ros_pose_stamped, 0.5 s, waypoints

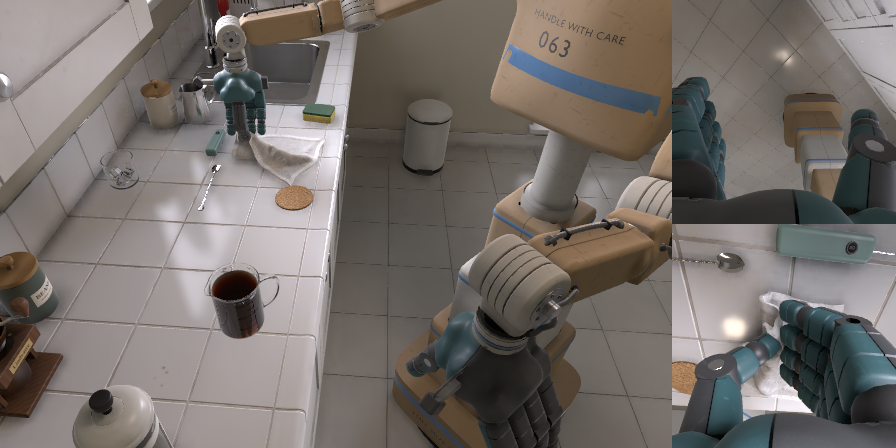R 417 -715 89, -1 0 -100, -64 -77 1, 0, tips 0 -18 181, 43 6 183, 14 6 183, -14 6 183, -43 5 183. L 653 241 181, 0 0 -100, 0 -100 0, 156, tips 0 97 180, 43 -93 183, 14 -93 183, -14 -93 183, -43 -93 183. Camera 999 372 817, -48 -57 -67, -76 65 0
right_pose: {position: {x: 0.4172, y: -0.7148, z: 0.0893}, orientation: {x: 0.940, y: -0.341, z: -0.007, w: 0.001}}
right_gripper: {position: 0.0000}
right_thumb: {thumb_x: 0.0000, thumb_y: -0.0183, thumb_z: 0.1808}
right_index: {index_x: 0.0427, index_y: 0.0055, index_z: 0.1832}
right_middle: {middle_x: 0.0142, middle_y: 0.0056, middle_z: 0.1833}
right_ring: {ring_x: -0.0142, ring_y: 0.0055, ring_z: 0.1832}
right_little: {little_x: -0.0427, little_y: 0.0055, little_z: 0.1832}
left_pose: {position: {x: 0.6529, y: 0.2411, z: 0.1812}, orientation: {x: -1.000, y: 0.000, z: 0.001, w: 0.001}}
left_gripper: {position: 0.1564}
left_thumb: {thumb_x: 0.0000, thumb_y: 0.0966, thumb_z: 0.1802}
left_index: {index_x: 0.0427, index_y: -0.0934, index_z: 0.1834}
left_middle: {middle_x: 0.0142, middle_y: -0.0934, middle_z: 0.1834}
left_ring: {ring_x: -0.0142, ring_y: -0.0934, ring_z: 0.1834}
left_little: {little_x: -0.0427, little_y: -0.0934, little_z: 0.1834}

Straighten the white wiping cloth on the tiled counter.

right_pose: {position: {x: 0.4061, y: -0.7362, z: 0.0615}, orientation: {x: 0.940, y: -0.341, z: -0.007, w: 0.000}}
right_thumb: {thumb_x: 0.0000, thumb_y: 0.0074, thumb_z: 0.1686}
right_index: {index_x: 0.0427, index_y: -0.0042, index_z: 0.1791}
right_middle: {middle_x: 0.0142, middle_y: -0.0042, middle_z: 0.1791}
right_ring: {ring_x: -0.0142, ring_y: -0.0042, ring_z: 0.1791}
right_little: {little_x: -0.0427, little_y: -0.0042, little_z: 0.1791}
left_pose: {position: {x: 0.6530, y: 0.2409, z: 0.1812}, orientation: {x: -1.000, y: 0.000, z: 0.001, w: 0.001}}
